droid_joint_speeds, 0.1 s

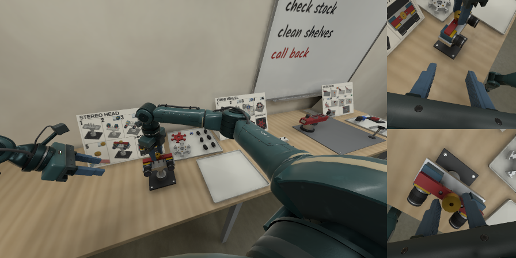R joints 79 26 -81 77 80 -92 -164, 540 -128 171, 0 0 -100, 57 -82 0, 37. L joints 51 27 -35 94 -100 89 -36, 515 71 249, 9 -66 -75, -99 -13 0, 50. Torso joints 447. Base. Camera 104 -47 593, 70 -44 -56, -53 -85 0

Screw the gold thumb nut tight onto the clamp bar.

[0.00, 0.00, 0.00, 0.00, 0.00, 0.00, -0.03, 0.74, 0.00, 0.00, 0.00, 0.00, 0.00, 0.00, 0.00, 0.54, 0.000, 0.000, 0.000, 0.00]
